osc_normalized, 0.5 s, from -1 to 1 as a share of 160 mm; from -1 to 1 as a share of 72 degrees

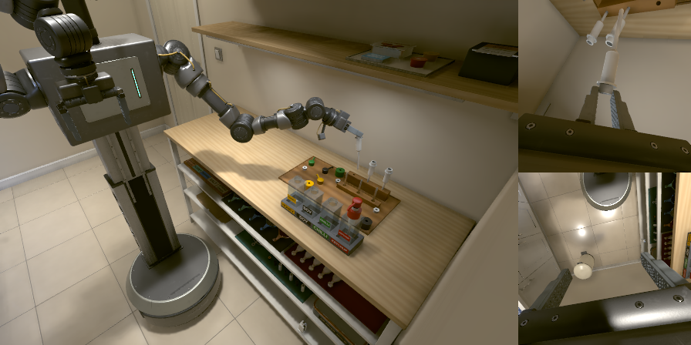R 373 -102 510, 0 0 -100, 0 100 0, 110. L 638 718 279, 65 58 -49, -75 60 -27, 20. Base. Camera 1085 -205 819, -60 52 -61, 67 74 -2

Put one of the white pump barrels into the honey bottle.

[0.000, 0.000, 0.000, 0.000, 0.000, 0.000, -1.00, -0.203, -0.607, 0.359, -0.013, -0.054, -0.101, 0.75, 0.000, 0.000, 0.000]
